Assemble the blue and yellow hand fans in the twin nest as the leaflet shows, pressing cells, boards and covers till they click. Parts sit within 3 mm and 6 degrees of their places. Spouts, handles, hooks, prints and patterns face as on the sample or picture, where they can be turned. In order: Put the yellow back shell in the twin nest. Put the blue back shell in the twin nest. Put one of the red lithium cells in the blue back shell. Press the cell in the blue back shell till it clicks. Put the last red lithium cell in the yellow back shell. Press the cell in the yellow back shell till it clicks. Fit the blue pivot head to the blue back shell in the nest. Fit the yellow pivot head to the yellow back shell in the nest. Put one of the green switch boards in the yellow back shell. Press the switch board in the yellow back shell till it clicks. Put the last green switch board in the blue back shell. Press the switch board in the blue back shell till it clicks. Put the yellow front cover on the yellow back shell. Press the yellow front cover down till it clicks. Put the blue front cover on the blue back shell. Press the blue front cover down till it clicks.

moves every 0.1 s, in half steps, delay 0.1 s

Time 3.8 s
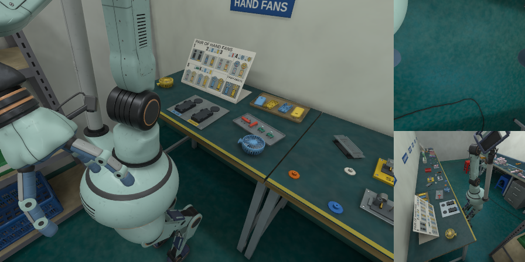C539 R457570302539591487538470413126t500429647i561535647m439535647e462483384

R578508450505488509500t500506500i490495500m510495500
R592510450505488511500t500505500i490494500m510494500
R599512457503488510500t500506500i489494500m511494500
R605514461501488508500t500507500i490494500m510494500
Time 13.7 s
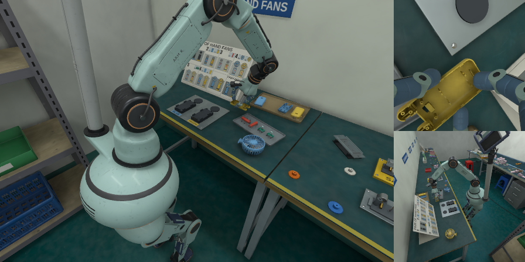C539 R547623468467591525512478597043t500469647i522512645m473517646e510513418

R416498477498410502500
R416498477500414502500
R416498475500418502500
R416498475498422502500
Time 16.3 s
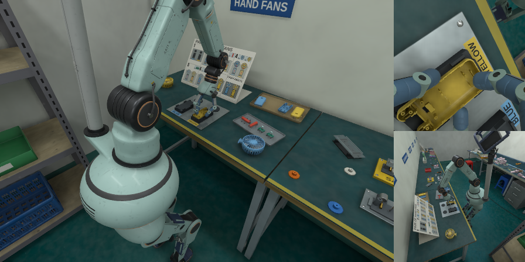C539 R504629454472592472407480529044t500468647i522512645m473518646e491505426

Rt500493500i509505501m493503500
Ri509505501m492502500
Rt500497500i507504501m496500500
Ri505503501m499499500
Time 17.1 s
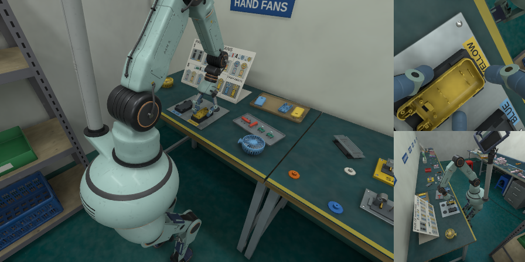C539 R504626454472592472407480529062t500461647i533519647m466520646e489503425

R500476500
R500488500
hold
hold
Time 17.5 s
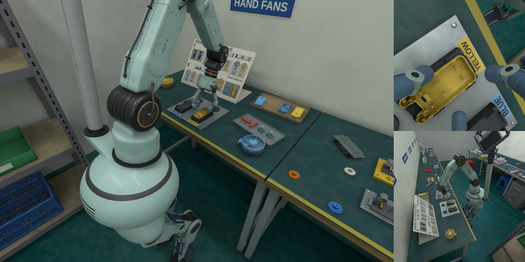C539 R504622454472592472407480529062t500461647i534519647m466520646e488502423

hold
hold
R512500501500514500500t500503499i497498499m503498499
R528500503500532500500t500510498i488493497m512493497
R549500508500546498500t500504499i495497499m505497499
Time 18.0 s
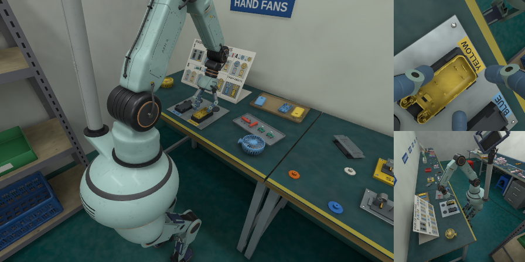C539 R506622454470592474409480536058t500463646i532518646m468519646e490502423

R571498512500552498500t500498501i502502501m498501501
R589498516500558498500
R602500520500566498500
R608500520500572496500
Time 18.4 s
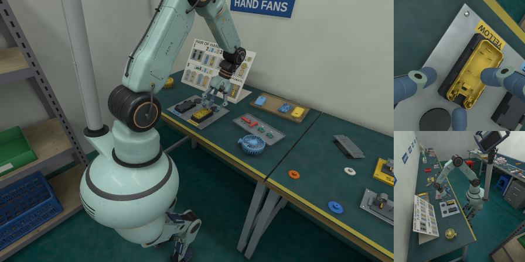C539 R522622458463592489431481570056t500463647i531518646m469518646e500507421

R609500518500576496500i501500500
R607500518500580496500
R604498520500584496500
R606498520498588496500
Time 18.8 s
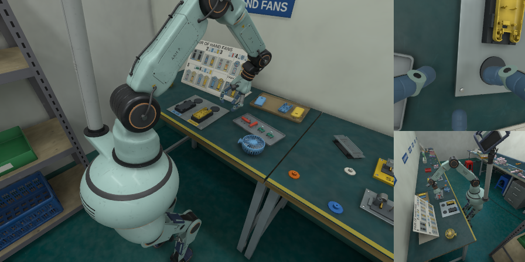C539 R546622463464593511482482597058t500463647i532518646m468518646e511513418

R604500520498588496500
R604500522498588496500
R606500522498590496500
R608498524498588496500
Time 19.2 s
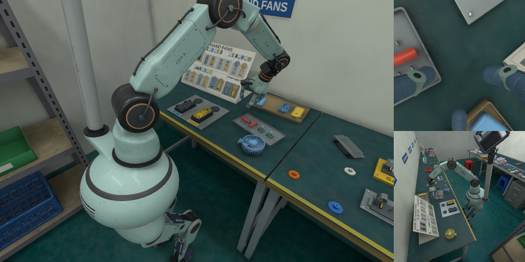C539 R569621468479594528544483588058t500463647i532518646m468518646e517519416

R606498524498586496500
R606500524496584498500
R606500524496580498500
R604504524498574498500
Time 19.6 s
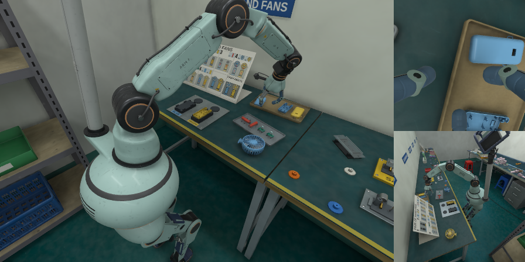C539 R593621472500594533588485545058t500463647i532518646m468518646e524528417

R604508526498570498500
R592516522498564498500
R574522520498556498500
R547524515498548496500
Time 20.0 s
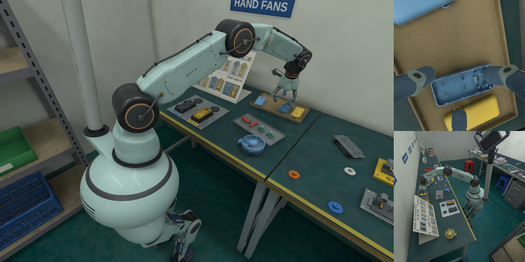C539 R614623477515595528599486496058t500463647i532518646m468518646e531546421

R521522508498538498500
R506512505500522498500
R502506502
hold
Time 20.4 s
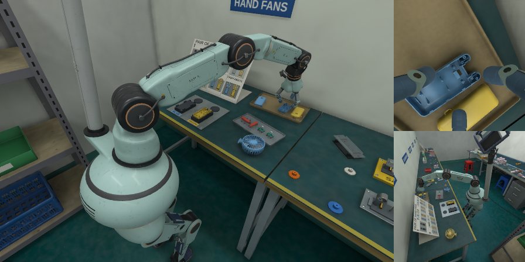C539 R619626478521595523595485474058t500463647i532518646m468518646e532549423

hold
hold
hold
R500514500
R500526500
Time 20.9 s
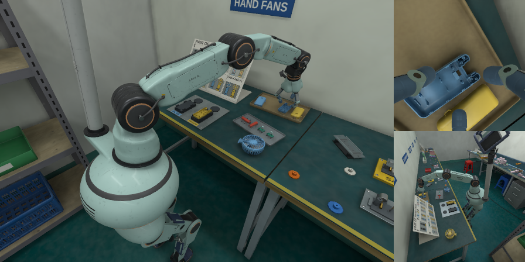C539 R619627478522595523595485474058t500463647i532518646m468518646e532550423

R500532502
R500528502
R500516500
hold
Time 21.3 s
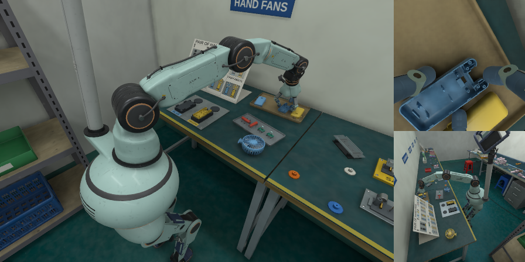C539 R619633478522595523595485474058t500463647i532518646m468518646e532552424

R500502500
hold
Rt500505500i496498500m504498500
hold
Rt500505500i496498500m504498500
Rt500502499
Rt500505498i495497498m506496498
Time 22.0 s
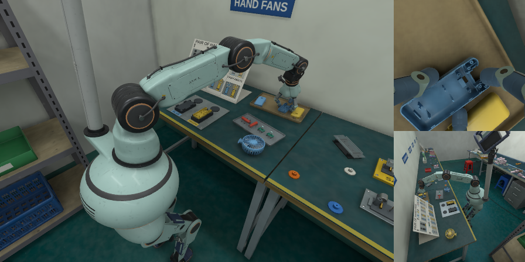C539 R619633478521595523595485474050t500467647i528516646m471518647e532552424

hold
R500500500t500505499i495497499m506495498
R500490500
R496478500m504494499
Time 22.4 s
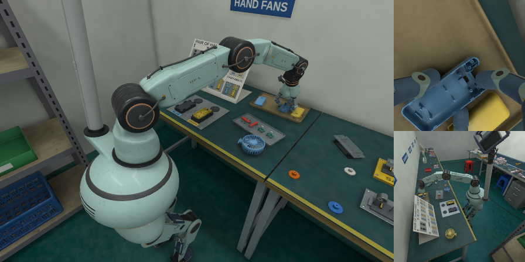C539 R619633478522595523595485474045t500468646i523513645m473518646e532552423

R478466498
R454460497
R424464496
R402476493
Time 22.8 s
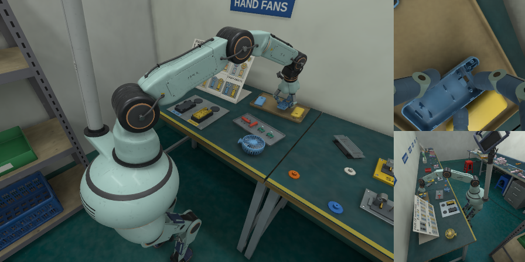C539 R613626478522595524595484474044t500468646i522513645m473518646e526536423

R392484492
R392490490
R390492492
R392494492
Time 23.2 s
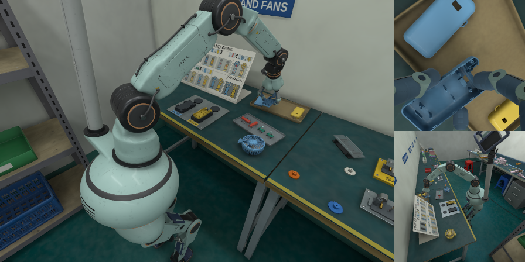C539 R589622476523595524595484474044t500468646i522513645m473518646e512516421

R394494494m504493498
R392494496
R392494498
R392494498
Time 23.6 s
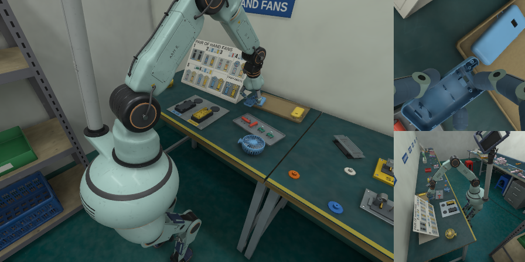C539 R566621475522595524595484474044t500468646i522513645m473517646e499505419

R393494500
R393494502
R393494504
R391494506
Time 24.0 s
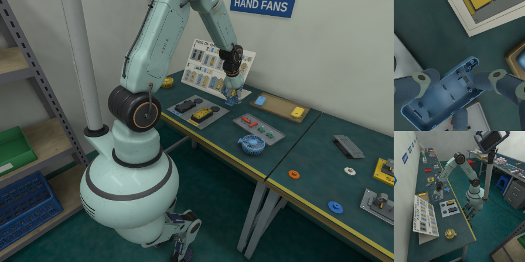C539 R542620475522595523595484474044t500468646i522513645m472517646e487497416

R394494508
R392494510
R394494510500500500500
R392494512
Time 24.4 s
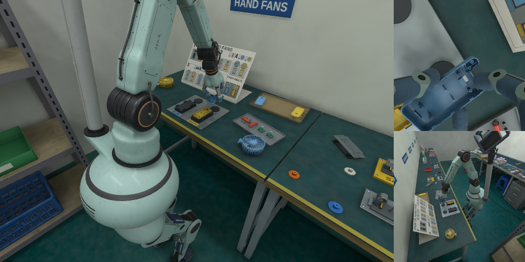C539 R519619476522595523595484474044t500468646i522513645m472517646e477493413

R392498512
R394504512
R408512510
R425520508
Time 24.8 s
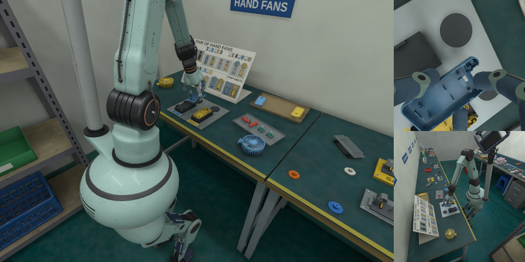C539 R496619479523595523595484474044t500468646i522513645m472517646e470491413

R453522505
R478520502
R494514499
R498506500
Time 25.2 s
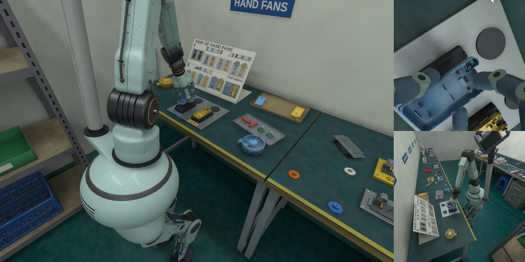C539 R487623480522595523595484474044t500468646i522513645m472517646e469492417

hold
hold
R500506500
R498512500500502500500
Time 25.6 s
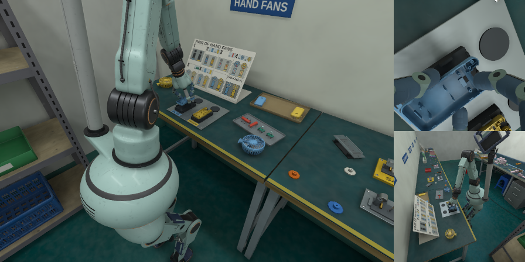C539 R487624480522595523595485474044t500468646i522513645m472517646e469493418

R498520498500504500500
R496524498
R498522498500502502500
R498514500
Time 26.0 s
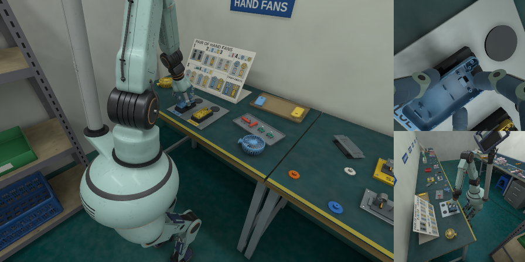C539 R486628479522595523595485472044t500468646i522513645m472517646e470495421

R500508500
R500502500
hold
Rm503493499
Rt500503499m502495499
Rt500501500m501498500
Rt500499500i501501500m499501500
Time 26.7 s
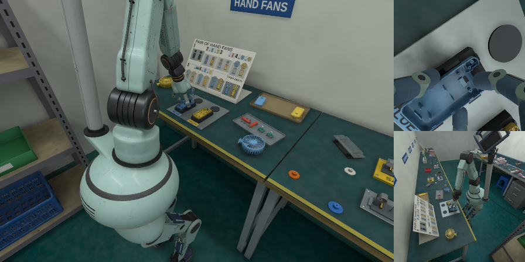C539 R486629479522595523595485472046t500467646i522513645m472518646e470495422

Rt500497500i503502500m497502500
Rt500495500i505503500m495502500
Rt500493500i509505501m493503500
Rt500496500i508505501m492503500
Ri507503501m495501501
R500498500i504502501m500500501
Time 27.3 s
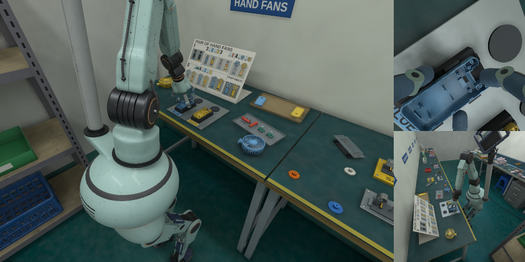C539 R486629479522595523595485472061t500461646i531518646m465521646e470495422

R500488500m502499500
R500478500
R500472500
R500470500
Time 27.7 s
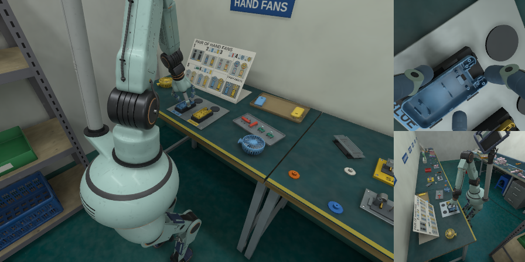C539 R486626479522595523595485472062t500461646i533519647m466520646e469493418

R500482500
hold
R500500502
hold
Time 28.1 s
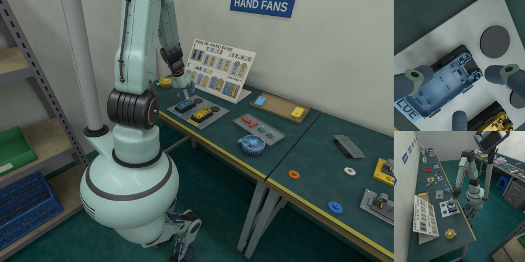C539 R486623479521595523595485472062t500461646i533519647m466520646e469492416

R502500500500498500500t500498500i502501500m498501500
R511500493498484504500
R521500488497470508500i502501500
R532498483497466510500
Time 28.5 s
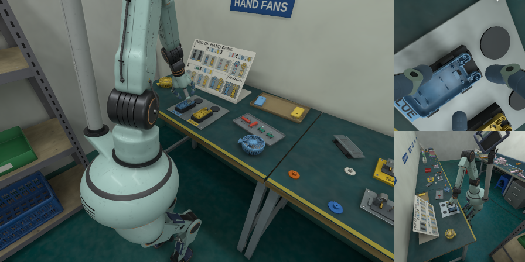C539 R488623479518596523597487480065t500459646i535520647m465520646e470492415

R540498480495466508500
R540498480495466508500
R547498477495462508500
R557498472495458509500
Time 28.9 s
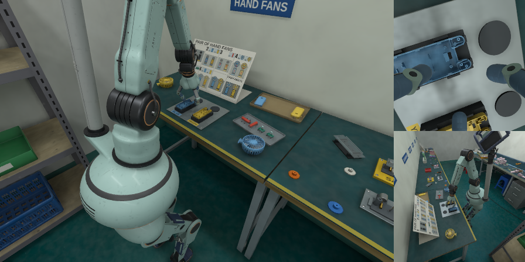C539 R496622474506597524600492505066t500459646i535520647m465521646e475492412

R564498469493454511500
R570498466491446511500
R583498459487432511500
R594498454483422510500
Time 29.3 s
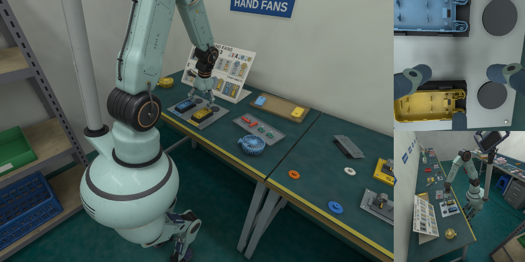C539 R510622467491598517591501542066t500459646i535520647m465521646e484495413

R600498453481416508500
R600498453477412506500
R598498453476412501500
R598498453476414497500
